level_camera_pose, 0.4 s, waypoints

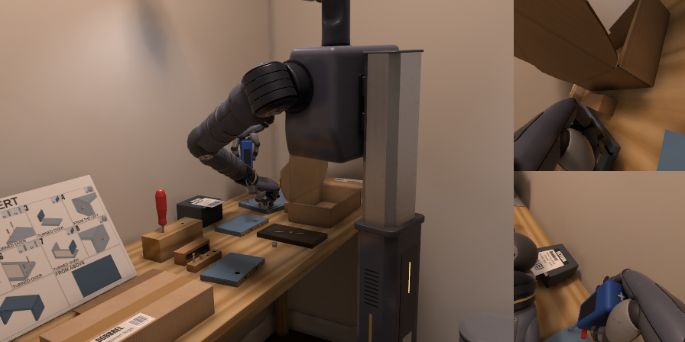R -54 373 1801, -5 99 -13, -99 -4 11, 35, tips 6 21 123, 24 68 125, 6 73 125, -10 44 56, -22 41 51. L 31 540 1730, 7 92 40, -93 20 -32, 0, tips 21 -43 81, 18 -44 123, 6 -44 74, -10 -41 66, -22 -39 60. Base. Camera 569, -1 23 97, 100 4 0
R487593700495599487401496511035t500500500i500500500m500500500r500500500l500500500 L508635683507592540407520468000t500500500i500500500m500500500r500500500l500500500 B500500500

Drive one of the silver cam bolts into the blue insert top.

R487598700496599487401498512020t512541485i497482494m499479492 L508636683507592539407521468000t500499500i498493501
